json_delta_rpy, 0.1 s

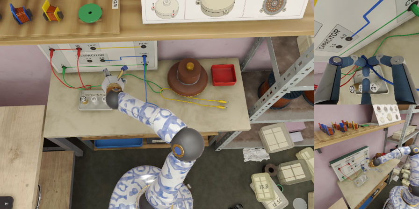R 602 122 110, 71 14 -69, -62 -35 -70, 8, tips 0 -10 130, 12 5 132, -12 5 132. Base. Camera 55 -16 1129, 36 -4 -93, -13 -99 -1

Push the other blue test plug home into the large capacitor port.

{"arm": {"position": {"x": 3.4, "y": 4.4, "z": -0.4}, "rotation": {"roll": -0.7, "pitch": -0.9, "yaw": -3.7}, "grip": 0.00, "index": {"index_x": -1.1, "index_y": 0.2, "index_z": -0.9}}}
